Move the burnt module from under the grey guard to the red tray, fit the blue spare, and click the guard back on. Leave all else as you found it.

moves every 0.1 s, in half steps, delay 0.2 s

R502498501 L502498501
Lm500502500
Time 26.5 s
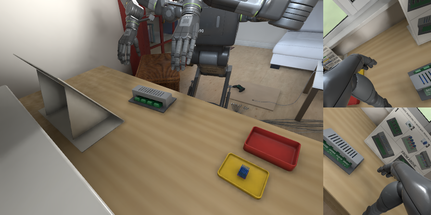C537 R458567452500600500459500409096t515488623i521606624m504606625r487607622l472604602e444492546 L513550388500600500541500591096t515512623i521394624m504394625r487393622l472396602e599520393

Li498500500m500519499r500511501l500502501
Li496500500m500544485r500542494l502524507
Li495500500m501556462r502564467l506554496
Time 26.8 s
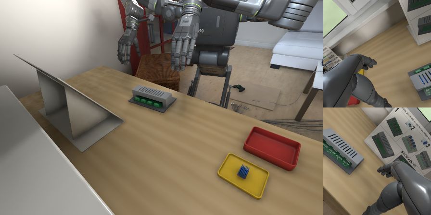C537 R458567452500600500459500409096t515488623i521606624m504606625r487607622l472604602e444492546 L513550387500600500541500591096t515512623i521394624m504395625r487393622l472396602e599520393

Lm502542456r503552448l507562468
Li498500500m502518468r502524453l504538454
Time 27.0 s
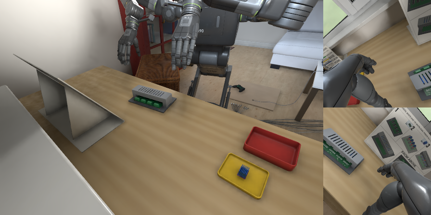C537 R458567452500600500459500409096t515488623i521606624m504606625r487607622l472604602e444492546 L513550387500600500541500591086t515512623i518395624m504427618r487422620l473410608e599520393

Lm501504487l502512463
Lm501501494l500499483
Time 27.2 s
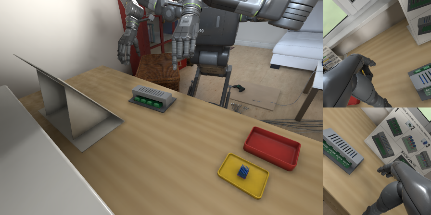C537 R458567452500600500459500409096t515488623i521606624m504606625r487607622l472604602e444492546 L513550388500600500541500591072t515512623i516396624m505455585r490460581l478458587e599520393

Li500501500m500500495r500500497l501500495
R508500492t500506501i500494501m500494500r500494500l500496502 Lt500494501i500506501m500500496l500500498
